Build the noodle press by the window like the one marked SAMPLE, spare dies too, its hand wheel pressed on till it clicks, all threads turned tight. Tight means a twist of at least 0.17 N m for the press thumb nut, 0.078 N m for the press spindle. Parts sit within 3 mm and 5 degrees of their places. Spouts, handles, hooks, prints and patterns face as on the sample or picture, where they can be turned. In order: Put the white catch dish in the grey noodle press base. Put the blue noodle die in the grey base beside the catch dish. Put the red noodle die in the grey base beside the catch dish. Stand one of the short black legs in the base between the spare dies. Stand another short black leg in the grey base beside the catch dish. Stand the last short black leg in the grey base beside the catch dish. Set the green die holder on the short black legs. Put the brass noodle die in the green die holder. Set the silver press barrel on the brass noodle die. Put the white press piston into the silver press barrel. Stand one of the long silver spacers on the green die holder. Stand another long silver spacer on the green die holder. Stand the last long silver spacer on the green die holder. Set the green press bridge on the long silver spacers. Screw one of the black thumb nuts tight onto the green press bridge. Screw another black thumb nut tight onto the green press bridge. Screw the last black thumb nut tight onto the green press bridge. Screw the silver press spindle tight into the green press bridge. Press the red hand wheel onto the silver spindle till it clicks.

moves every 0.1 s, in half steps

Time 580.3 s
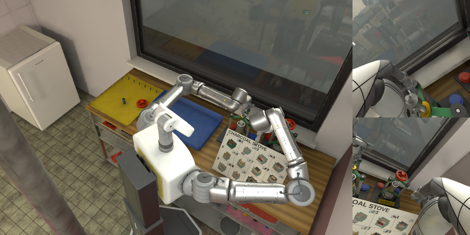C548 R608789481500600500581500558104t509490633i525612635m506613635r489613631e620766391 L605832569501600499440500420024t515469634i526429636m507428635r490456570e506790584

L496498500502606498500t500491497i499506498m500504498r500500497
L496498500500612498500t500490497m500505498r500500497
L498498500500610498500t500489497i499507498m500506498r500500497
L500498500500608498500t500490497r500500497
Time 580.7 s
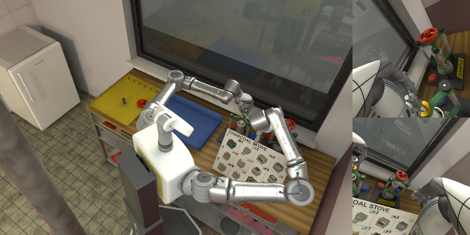C548 R608789481500600500581500558104t509490633i525612635m506613635r489613631e620766391 L605832569500600500403500476023t516468633i525429635m507428635r490456567e494788590

L500498500500606498500t500489497r500500497
L500498500500604498500t500489497r500499497
L500498498498606498500t500489497r500499497
L500498498498608498500t500489497
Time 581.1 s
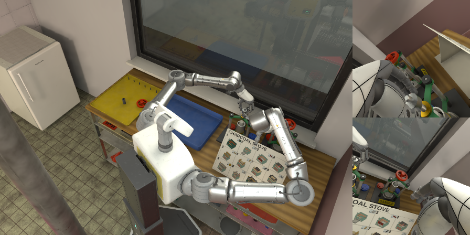C548 R608789481500600500581500558104t509490633i525612635m506613635r489613631e620766391 L605833570501600501414500550023t516468633i525429635m507429635r490456563e499787588

L500498496500612500500t500489497r499499498
L501498494500612500500t500488497m500504499
L501498494500602500500t500494498i500503499m500502499r500499500
L499498494502580500500t500499500i500501500m500501500r501501501
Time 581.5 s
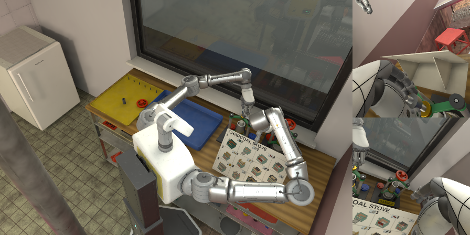C548 R608789481500600500581500558104t509490633i525612635m506613635r489613631e620766391 L606833570502600499483501599023t515469633i526429635m507429635r489454561e520787575

L497496492502544502500t500501500i500499500m500499500
L497496494500494502500e511494493
L496498498500450502500t500499500i500498500m500498500e447508544
L492498501500414502500t500499500m500498500
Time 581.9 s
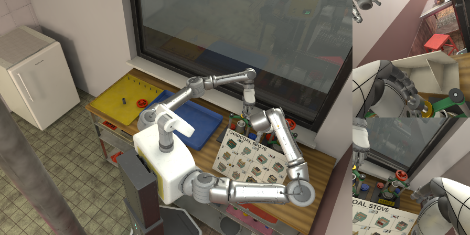C548 R609789481500600500581500558104t509490633i525612635m506613635r489613631e620766391 L607833569501600500486501599028t515472634i526428635m507428635r490456562e521786574

L490496499498396502500t500499499i500498500
L490496499498390500500e394502565
L494498497498390498500e406486550
L496498498498392498500r500500502
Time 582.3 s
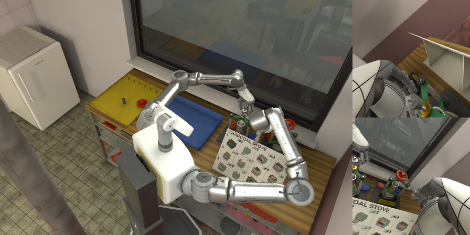C548 R608789481500600500581500558104t509490633i525612635m506613635r489613631e620766390 L605833570500600501421500561029t515471633i526426635m507426635r490456562e500785588

Re502506504 L498500496496396498500t500502501i500499500m500499500r500501506e454500519
Re501506506 L499498494496398498500e479528508
L498500496498396498500r500501506
L498498498500390498500i500499500
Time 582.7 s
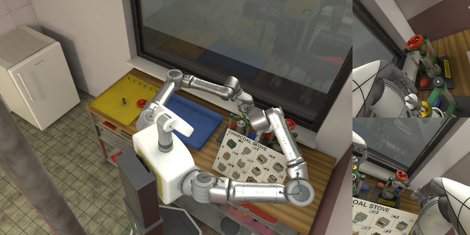C548 R608789481500600500581500558104t509490633i525612635m506613635r489613631e620767391 L605833569500600499400500491032t515473634i526425635m507425635r490457568e493788590

L498498496500388500500t500501500m500499500r499500503
L498496496500388500500
L498498498500394500500t500498500i500501500m500501500
L498498498502412500500t501496500i500504500m500504500e573502460
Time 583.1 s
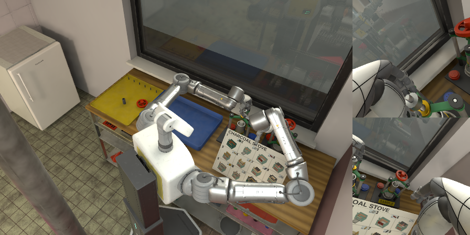C548 R608789481500600500581500558104t509490633i525612635m506613635r489613631e620767391 L605833569501600498436499423032t515474634i526425635m507425635r489457571e505791585

L498496498502442500500
L498496500502490500500t501496500i500504500m500504500
L496498500502536500500t500499500i499500500m500501500
L496498502502576500500t500496499i499502499m500502499r500500499
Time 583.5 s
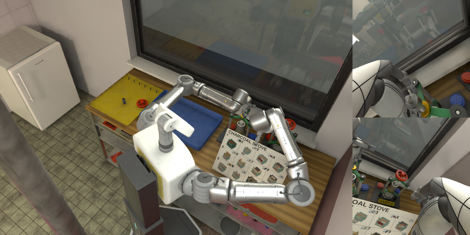C548 R608789481500600500581500558104t509490633i525612635m506613635r489613631e620767391 L605833569501600499445500416026t515470634i526428635m507427635r489457571e508791583

L496500502502600500500t500491498i499504499m500505498r500500497
L496500500500608498500t501488497i500506499m500506498e432490533
L498498500500610498500t500489497r500500497
L498498500500610498500t501488497i499507499m500507498r500500497
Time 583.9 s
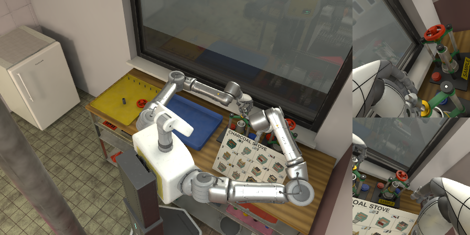C548 R608789481500600500581500558104t509490633i525612635m506613635r489613631e620767391 L605833569500600500403500476023t516468634i526429635m507428635r489457568e495788590

L500498500498606498500t500488497m500508498r500500497
L500500498498602498500t501488497r500499497
L500500498500600498500t501488497r500499497
L500500498500604498500t501487496r500499497
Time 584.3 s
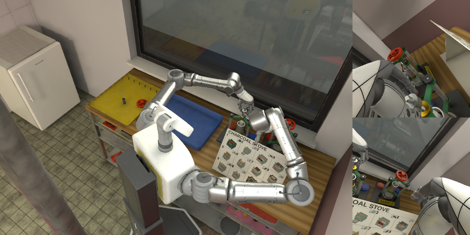C548 R608789481500600500581500558104t509490633i525612635m506613635r489613631e620767391 L605834569501600500413501549023t515469634i525430635m507429635r489456564e497786589

L500500496500608500500t501487496r500499497
L500500496500610500500t501487496
L501500494500610500500t501489497i500505498m499505498r500499499
L499498494500594500500t500495499i500502499m500502499
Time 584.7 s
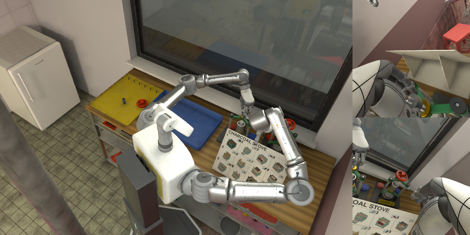C548 R608789481500600500581500558104t509490633i525612635m506613635r489613631e620767391 L606834570502600499474501596023t515469634i526430635m507429635r489455561e516788578

L499498492502572502500t500500501i499500500m500499500r500501501
L497498492502542502500t500501500i499499500
Li500499500m500499500
Lt500499499i500498500m500498500
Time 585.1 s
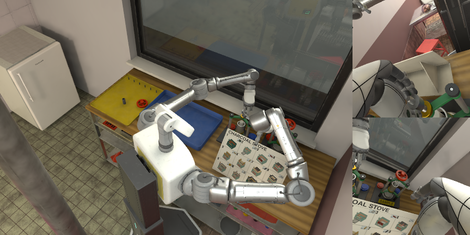C548 R608789481500600500581500558104t509490633i525612635m506613635r489613631e620767391 L606834569502600498508502600028t515473634i525429635m507428635r489456562e529785567

L492498499502500502500t500499499i500497500m500497500
Lt500500499i500497500m500497500
hold
hold
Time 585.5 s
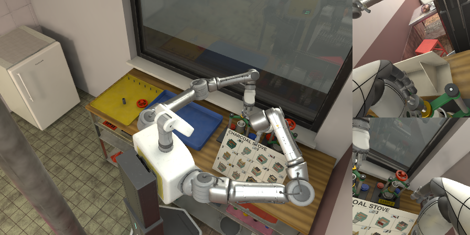C548 R608789481500600500581500558104t509490633i525612635m506613635r489613631e620767391 L606834569501600499508501600032t515473633i525425635m507425635r489456562e530785566

L494498497502500502500
L494498497504498502500
L494498497504484502500
L494498497502462500500e457506542
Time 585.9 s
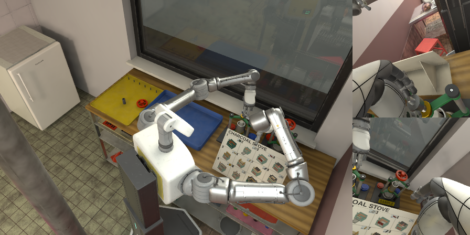C548 R608789481500600500581500558104t509490633i525612635m506613635r489613631e620767391 L606834569500600501506499600032t515474633i525425635m507425635r489456562e529785567

L494496499500432500500t500499500
L492496501498408498500
L492498501498398496500
L494498499498394496500e403500560
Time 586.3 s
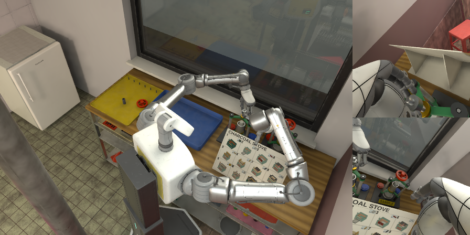C548 R608789481500600500581500558104t509490633i525612635m506613635r489613631e620766391 L606834569499600502447498585032t515473633i525425635m507425635r489456562e509788583

L496498498498396496500i500499500r500500503
L496498498498398496500t500500501r500501506
L496498498498400496500t500501501r500501506
L498498496500400498500r500500505
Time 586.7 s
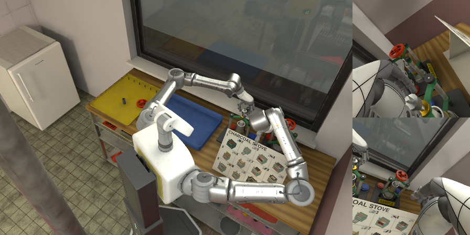C548 R608789481500600500581500558104t509490633i525612635m506613635r489613631e620766391 L605834569499600501403498526032t515473634i525424635m507425635r489457567e495784590

L498498496500398498500r500500504
L498498496500396496500
L498500498502394496500
L498498498502394498500t500499500e568508469
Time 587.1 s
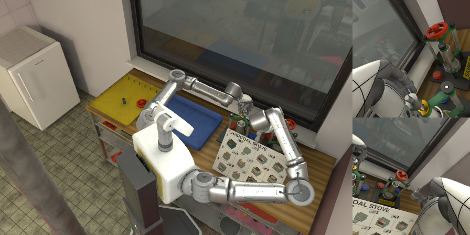C548 R608789481500600500581500558104t509490633i525612635m506613635r489613631e620766391 L605834569499600500407499462033t514474634i525424635m507425635r489457571e498787588

L498498498502406500500t501495500i500503500m500504500
L498496498502428500500t501494500i500504500m500505500
L498496500502468500500i500504500m500505500
L498498500502514500500t500499500i500501500m500501500
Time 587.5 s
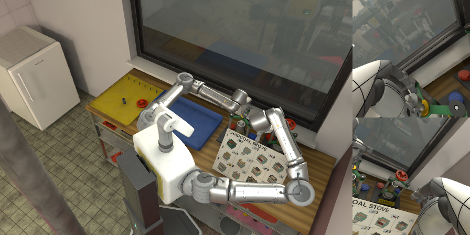C548 R609789481500600500581500558104t509490633i525612635m506613635r489613631e620767391 L605834569500600500445500417026t515469634i525427635m507427636r489457571e508788583

L496500500502556500500t500495498i500502499m500503498r500500499
L494500499500586500500t501490497i499504499m500505498r500500497e442494530
L496500500500602500500t501487496i499506498m499507497
L498498500498606500500t501489497r500500497
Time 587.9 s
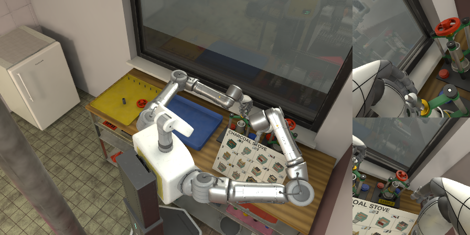C548 R608789481500600500581500558104t509490633i525612635m506613635r489613631e620767391 L605835569499600501409500458023t516467633i525428635m507427635r489457569e498786589

L500498500498604500500t500489497m500508498r500500497
L500498500498602500500t500489497r500500497
L500498500498600500500t500488497r500499497
L500498498498600500500t500488497m500506498r500499497
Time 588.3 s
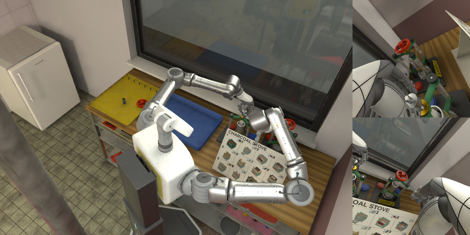C548 R608789481500600500581500558104t509490633i525612635m506613635r489613631e620767391 L605835569499600501405498531023t516468634i525429634m507428635r489456565e495784590

L500498496498600500500t500487497r500499497
L500498496498604500500t500487496r500499497
L500498496500606500500t500486496i500503500
L501498494500606502500t500487496r500499498
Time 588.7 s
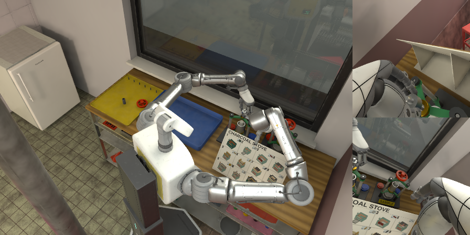C548 R608789481500600500581500558104t509490633i525612635m506613635r489613631e620767391 L605835570501600501451499587023t515468634i525429635m507429635r489455561e509787583

L501498492500596502500t500493498i500502499m500503499r500499500
L501498492500576502500t500499500i499501499m500501500r500500501
L499496492502542502500t500501500i499499500m500499500r500501501
L497498494504496504500e507490491
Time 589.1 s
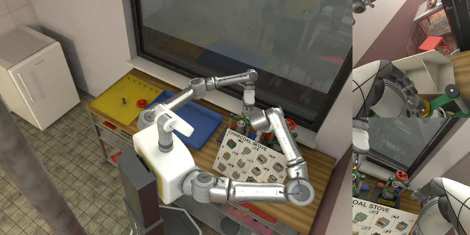C548 R608789481500600500581500558104t509490633i525612635m506613635r489613631e620767391 L606835569501600500502500600026t515472634i525429634m507429635r489455562e527785568

L492498497504452502500t500499499i500498500m500498500
L490498501500418500500m500498500
L488498503500400500500t500498499i500498500m500497500
L490498501500394500500i500499500m500498500e400498564
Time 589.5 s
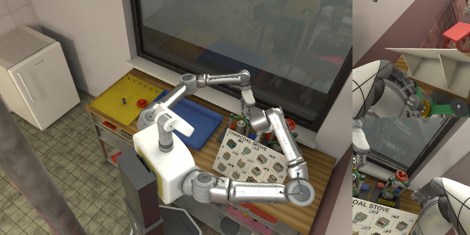C548 R608789481500600500581500558104t509490633i525612635m506613635r489613631e620767391 L606835569499600502454498589030t515473634i525427634m507426635r489455562e511786581

L494498497498394498500t500498500i500501500e410482550
L496498496498398496500t500501500i500501500r500501503
L498498496500402498500i501499500r500501506
Re501502506 L498498496500404498500i501498501r500501506e473514511
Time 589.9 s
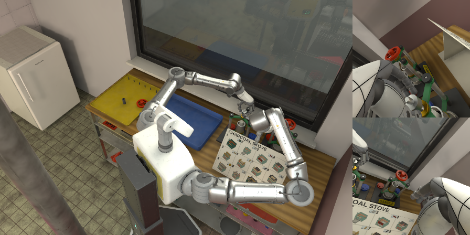C548 R608789481500600500581500558104t509490633i525612635m506613635r489613631e620767391 L605835569498600501406498534030t515473634i525427634m507425635r489456565e496781590

L496500498500404498500r500500505
L496500500500400496500r500500504
L498498498502394496500i500499500m500499500
L498498496502392498500
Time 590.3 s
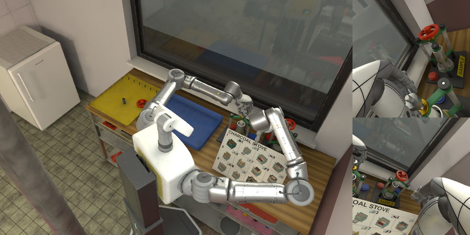C548 R608789481500600500581500558104t509490633i525612635m506613635r489613631e620767391 L605835569499600500407499464032t515473634i526425635m507425635r489456570e496786589

L500498498502396498500i500502500m500502500
L500496498504414498500t500497501i500505500m500505500
L498496500504440500500
L496496500502486500500t501496500i499500500m500500499
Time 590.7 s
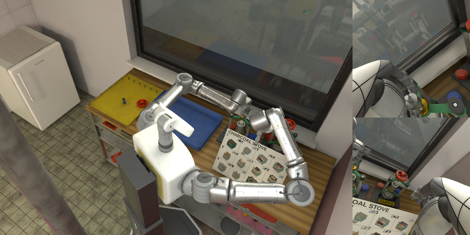C548 R608789481500600500581500558104t509490633i525612635m506613635r489613631e620767391 L605835569500600500443500418028t515471634i526428636m507426636r489456571e508789583

L496498500502530500500t500498499i499502499m500502499
L494498501502568500500t500495499i499504499m500504499r500500499e453494525
L496498502500592500500t501491497i499507498m500507498r500500497
L496498500498602500500t501488497i499508499m500508498
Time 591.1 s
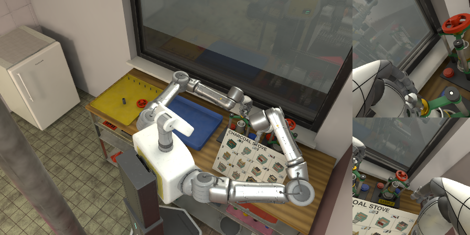C548 R608789481500600500581500558104t509490633i525612635m506613635r489613631e620767391 L605835569499600501415499448024t516468634i525428635m507427635r489456570e500787588

L498500500498604500500t500489497r500500497
L498498500498604498500t500489497i499508498r500500497
L498498498498602498500t500489497i499507498r500500497
L500500498498600500500t501488497r500499497
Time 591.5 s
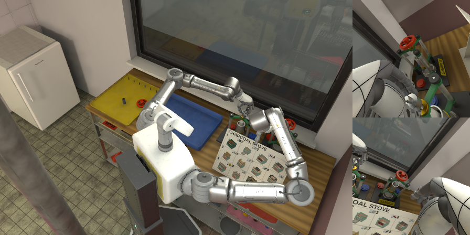C548 R608789481500600500581500558104t509490633i525612635m506613635r489613631e620767391 L605836569499600501402499520023t516468634i525430635m507428635r489456566e494785590

L500498498500600500500t501488497r500499497
L500498496500602500500t501488497i500505499r500499497
L500498496500604502500t501487496r500499497
L500498496498606502500t501487497
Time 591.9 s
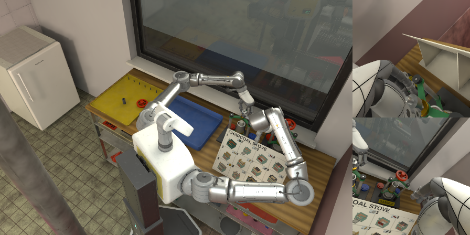C548 R608789481500600500581500558104t509490633i525612635m506613635r489613631e620767391 L605836569500600501441499581023t515469634i526431635m507429635r489455562e506787584

L501498494500606502500t501489497i499504499m499504499r500499499
L499498494500590502500t500495499i499502499m500502499
L499498492502568502500t500501500i499500500m500499500r500501501
L497498492502540502500i500499500
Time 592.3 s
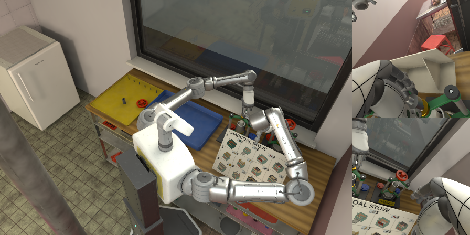C548 R608789481500600500581500558104t509490633i525612635m506613635r489613631e620767391 L606836569501600499501501600025t515471634i526430635m507429635r489454561e527786569

Li500499500m500498500
L492498497t500498500i500498500
Lt500499499i500497500m500497500
L492498497502498502500t500500499i500497500
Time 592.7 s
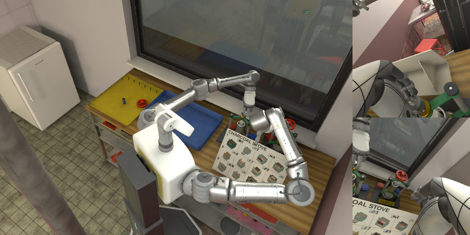C548 R608789481500600500581500558104t509490633i525612635m506613635r489613631e620767391 L606836569500600500508500600030t515474634i525428635m507427635r489455562e530785566

L494498497502482502500
L494498499502460500500e457506544
L492498501502432500500
L490498503500406498500t500498500
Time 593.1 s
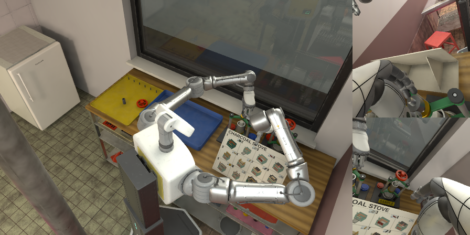C548 R609789481500600500581500558104t509490633i525612635m506613635r489613631e620767391 L606836569499600502481498598033t514475634i526426635m507425635r489455562e520786575

L492498503498392498500t500497500e387502576
L492498501498390496500
L496498500500394496500t500499500i500499500r500500503
L496500498500398496500t500501500r500501506
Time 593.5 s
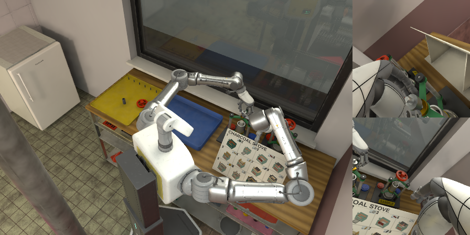C548 R608789481500600500581500558104t509490633i525612635m506613635r489613631e620767391 L605836569498600502417498556030t515472634i526426635m507425635r489455562e499784588

Re502506504 L496498496498402496500i500499500r500501506e462500516
Re502506504 L496498496498402496500r500501506e483528506
L498500498500398498500m500499500
L498500500502394498500
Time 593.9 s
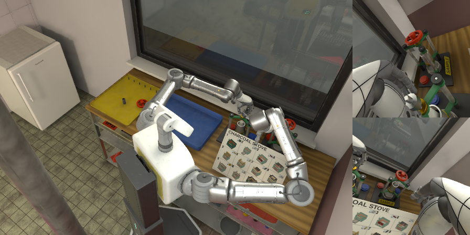C548 R608789481500600500581500558104t509490633i525612635m506613635r489613631e620767391 L605837569498600500400498498032t515474634i526425635m507425635r489457570e494786590

L498498498502402496500t500498500i500503500m500503500r500500501
L498498498502422496500t501496500i500505500m500505500
L498498498502458498500
L496498500502504500500t500497501i500499500m500499500
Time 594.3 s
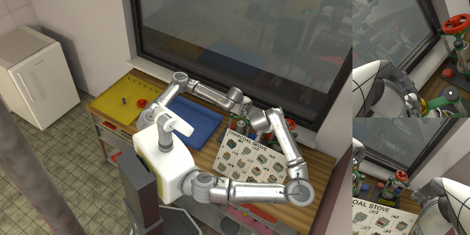C548 R608789481500600500581500558104t509490633i525612635m506613635r489613631e620767391 L605837569500600500421500438026t515470634i526428636m507427636r489457571e501789587

L496500502502548502500t500500501i500501500m500501500
L494500501502584502500t500498499i500503499m500504499
L496498500500600500500t500492498i499507499m499507498r500499497e468482515
L498498500498602500500t501488496i499508498m499509497r500500497
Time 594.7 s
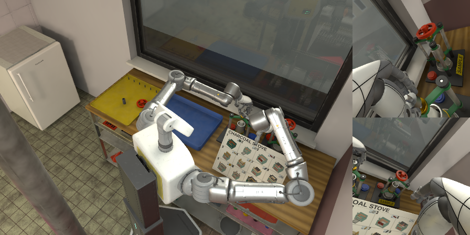C548 R608789481500600500581500558104t509490633i525612635m506613635r489613631e620767391 L605837569499600501401499485024t516468634i526428635m507427636r489457570e495787590

L498498502498600500500t500489497r500500497
L498498500498598500500t501488497i499508498r500500497
L500498500498598500500t501488497m500508498r500500497
L500496498498604500500t500488497r500499497
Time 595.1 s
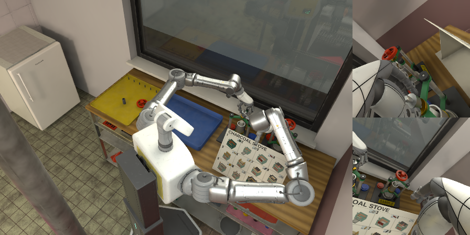C548 R608789481500600500581500558104t509490633i525612635m506613635r489613631e620767391 L605837569499600501416498554023t515468634i526430635m506429635r489456566e498785589

L500498498498608500500t501487497m500507498r500499497
L500498496498610500500t501487496r500499497
L498498496500606502500t500490497i499504499m500505498
L499498494500588502500t500496499i500501499m500502499r500500501
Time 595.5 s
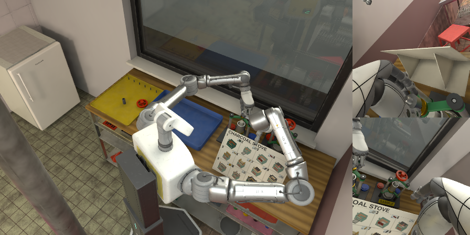C548 R608789481500600500581500558104t509490633i525612635m506613635r489613631e620767391 L605838570501600500478500597023t515469634i526431635m506429636r489455562e518787576

L499496492502560502500t500500501i500499500m500499500
L497496494502514502500t500500501
L494496495502468502500t500499499i500499500m500498500
L492498501502428500500t500498499i500498500m500498500e422510568
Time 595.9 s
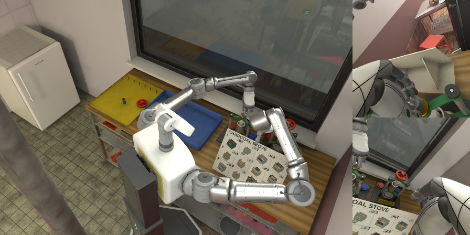C548 R609789481500600500581500558104t509490633i525612635m506613635r489613631e620767391 L606837569500600501492499600028t515474635i526430635m506428635r489455564e524787572

L492498501500402500500t500499499i500496500m500496500e397504579
Re500500498 L492496501500392500500t500500499
L494496499500390498500
L496498498500394496500i500499500r500501502
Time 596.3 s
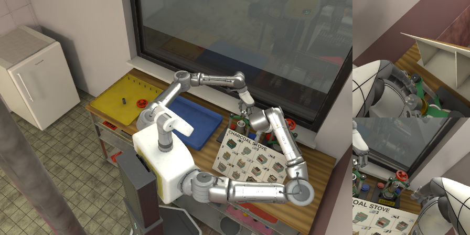C548 R608789481500600500581500558104t509490633i525612635m506613635r489613631e620767391 L605837569498600502427497569032t515473634i526426635m506424635r489455564e503785586

L496500496498398496500t500501500r500501505
Re502506502 L496500496498398496500i500499500r500501505e464516514
L496498498500396496500r500500504
L498498498500394496500r500500503
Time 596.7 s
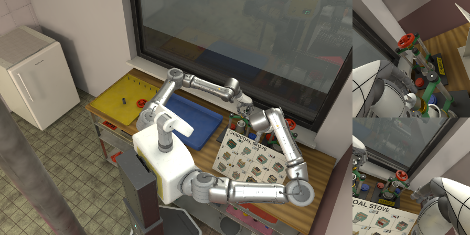C548 R608789481500600500581500558104t509490633i525612635m506613635r489613631e620767391 L605838569498600501401498511033t515474634i526425635m506424635r489457569e494785590

L500496498500392496500m500501500
L498498496502406498500t500497501i500504500m500504500
L500496498502428498500m500505500
L500496498502472498500t501496500i500501500m500501500
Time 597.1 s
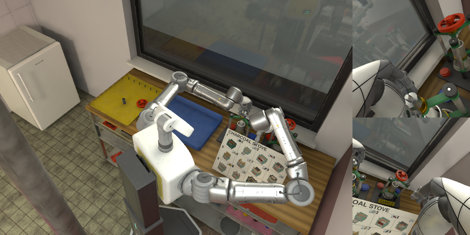C548 R608789481500600500581500558104t509490633i525612635m506613635r489613631e620767391 L605838569500600500420499440029t515472634i526427635m506426636r489456571e501789587

L498498500502518500500t500499500i499500500m500502499
L494500501502562500500t500495499i499502500m500503499r500500499
L494500501500590500500t501491498i499505499m500506498r500500497
L496498500500602500500t501487496i499507498m500507497
